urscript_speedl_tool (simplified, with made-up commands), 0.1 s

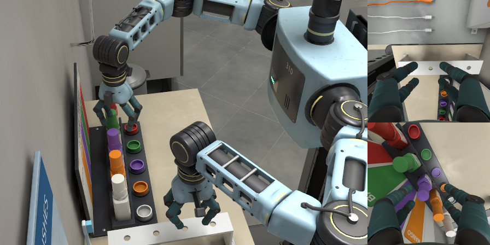R -177 785 908, -1 100 0, 95 0 -33, 59, tips 19 -38 131, 19 37 131, -19 38 131, -19 -37 131. L 18 789 590, 0 100 0, -99 0 -17, 40, tips 19 28 131, 19 -28 131, -19 -28 131, -19 28 131. Base. Camera 1789, 0 66 75, 100 0 0

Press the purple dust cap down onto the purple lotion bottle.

right: speedl(in_tool([0.193, 0.163, -0.037, 0.00, 0.00, 0.00]), a=5)
right: rq_move(119)
right: set_thumb([0.000, 0.000, 0.000])
right: set_index([0.000, 0.000, 0.000])
right: set_middle([0.000, 0.000, 0.000])
right: set_ring([0.000, 0.000, 0.000])
left: speedl(in_tool([0.000, 0.000, 0.000, 0.00, 0.00, 0.00]), a=5)
left: rq_move(164)
left: set_thumb([0.000, 0.000, 0.000])
left: set_index([0.000, 0.000, 0.000])
left: set_middle([0.000, 0.000, 0.000])
left: set_ring([0.000, 0.000, 0.000])
set_base([0.000, 0.000, 0.00])
